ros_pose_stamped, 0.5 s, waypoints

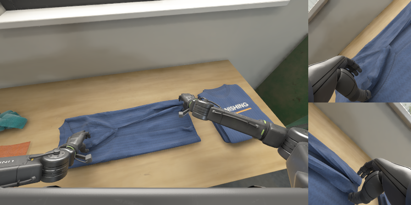R 525 -154 847, 21 4 -98, 96 18 22, 47, tips 13 10 105, 18 69 105, 3 69 105, -10 69 102, -23 71 91. L 311 301 850, 11 2 -99, -98 -19 -11, 47, tips 13 -10 104, 18 -69 105, 3 -69 105, -11 -69 102, -23 -71 92. Base. Head 0 54. Camera 125 0 1429, 58 0 -81, 0 -100 0
right_pose: {position: {x: 0.5252, y: -0.1535, z: 0.8466}, orientation: {x: 0.634, y: 0.766, z: 0.084, w: 0.070}}
right_gripper: {position: 0.0468}
right_thumb: {thumb_x: 0.0128, thumb_y: 0.0096, thumb_z: 0.1047}
right_index: {index_x: 0.0178, index_y: 0.0690, index_z: 0.1050}
right_middle: {middle_x: 0.0033, middle_y: 0.0689, middle_z: 0.1054}
right_ring: {ring_x: -0.0101, ring_y: 0.0690, ring_z: 0.1023}
right_little: {little_x: -0.0233, little_y: 0.0708, little_z: 0.0914}
left_pose: {position: {x: 0.3105, y: 0.3008, z: 0.8496}, orientation: {x: -0.769, y: 0.636, z: -0.034, w: 0.043}}
left_gripper: {position: 0.0466}
left_thumb: {thumb_x: 0.0126, thumb_y: -0.0096, thumb_z: 0.1045}
left_index: {index_x: 0.0178, index_y: -0.0689, index_z: 0.1050}
left_middle: {middle_x: 0.0032, middle_y: -0.0688, middle_z: 0.1051}
left_ring: {ring_x: -0.0106, ring_y: -0.0690, ring_z: 0.1017}
left_little: {little_x: -0.0230, little_y: -0.0706, little_z: 0.0921}
base: {forward: 0.0000, left: 0.0000, turn_left: 0.000}
head: {pan: 0.001, tilt: 0.950}

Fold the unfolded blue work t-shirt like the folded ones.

right_pose: {position: {x: 0.5208, y: -0.1229, z: 0.8534}, orientation: {x: 0.636, y: 0.769, z: -0.046, w: -0.039}}
right_gripper: {position: 0.0467}
right_thumb: {thumb_x: 0.0127, thumb_y: 0.0097, thumb_z: 0.1047}
right_index: {index_x: 0.0177, index_y: 0.0693, index_z: 0.1048}
right_middle: {middle_x: 0.0028, middle_y: 0.0695, middle_z: 0.1052}
right_ring: {ring_x: -0.0101, ring_y: 0.0692, ring_z: 0.1023}
right_little: {little_x: -0.0232, little_y: 0.0709, little_z: 0.0913}
left_pose: {position: {x: 0.3271, y: 0.2779, z: 0.8500}, orientation: {x: -0.769, y: 0.635, z: 0.053, w: -0.061}}
left_gripper: {position: 0.0472}
left_thumb: {thumb_x: 0.0126, thumb_y: -0.0097, thumb_z: 0.1039}
left_index: {index_x: 0.0178, index_y: -0.0696, index_z: 0.1053}
left_middle: {middle_x: 0.0033, middle_y: -0.0685, middle_z: 0.1049}
left_ring: {ring_x: -0.0113, ring_y: -0.0687, ring_z: 0.1025}
left_little: {little_x: -0.0230, little_y: -0.0707, little_z: 0.0921}
base: {forward: 0.0005, left: 0.0000, turn_left: -0.001}
